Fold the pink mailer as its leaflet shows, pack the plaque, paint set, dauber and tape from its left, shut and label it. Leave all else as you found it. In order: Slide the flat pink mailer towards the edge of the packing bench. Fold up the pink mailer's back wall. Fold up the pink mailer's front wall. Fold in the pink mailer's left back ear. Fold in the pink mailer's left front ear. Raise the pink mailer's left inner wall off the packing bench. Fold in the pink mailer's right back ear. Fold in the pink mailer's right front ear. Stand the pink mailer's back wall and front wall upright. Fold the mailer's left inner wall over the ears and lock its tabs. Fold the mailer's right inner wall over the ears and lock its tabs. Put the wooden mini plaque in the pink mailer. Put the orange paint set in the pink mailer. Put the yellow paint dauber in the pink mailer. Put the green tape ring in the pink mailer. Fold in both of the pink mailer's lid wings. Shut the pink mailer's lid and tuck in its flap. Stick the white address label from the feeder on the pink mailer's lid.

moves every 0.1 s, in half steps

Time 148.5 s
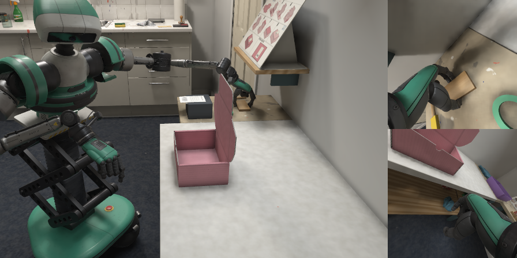C526 R436650473508600496590491458032t515515625i515579625m507544574r490540566l479539559e330623459 L562647629500599514400501493053t515488624i524419626m506420625r490460566l479461560e462605660

Li500505500m500499500
hold
Li500506500
Lt500495500i500502500m500502500
Lt501486499i499506499m500506499r500500498l500500498
Lt501478497i499510498m500510498r500500497
L498502501t501478497i499512498m500510498l501500497
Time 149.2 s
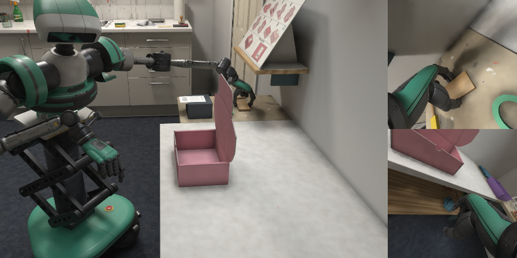C526 R436650473508600496590491458032t515515625i515579625m507544574r490540566l479539559e330623459 L562647629500599514400501493050t515486624i524421626m506421625r490460564l479461558e462605660

L498494501t501478496i499514498m500512497r500500497
L500486500r500500497l501499497
L503474493
L502466484r500500497l500500498
L501464480r500500497l500500498
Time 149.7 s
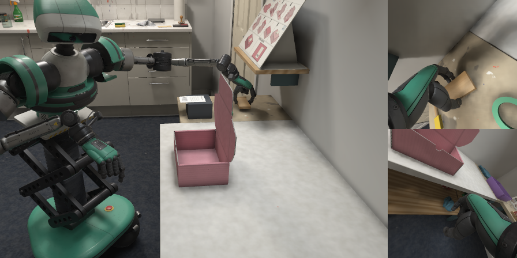C526 R436650473508600496590491458032t515515625i515579625m507544574r490540566l479539559e330623459 L562642627500599514400501493050t515486624i524422625m507422625r490460560l479460554e463604659

L500466483
L500478490r500499498l500499498
hold
hold
Lr499499499l500499499
L496498493
